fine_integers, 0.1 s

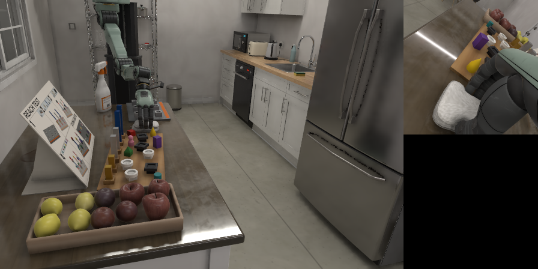R 726 492 946, 10 4 -99, 92 37 11, 50, tips 17 17 149, 27 86 151, 5 86 151, -16 92 146. Base. Camera 2004 958 1462, -91 -14 -39, -17 98 4
72553,49164,94574,17310,25448,1403,4958,1671,1720,14874,2697,8577,15067,541,8598,15100,-1624,9162,14578,0,0,0

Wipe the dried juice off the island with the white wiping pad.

72381,52002,93187,17323,25505,1347,3533,1923,2570,14878,2723,8209,15012,550,8200,15017,-1592,9036,14550,0,0,0
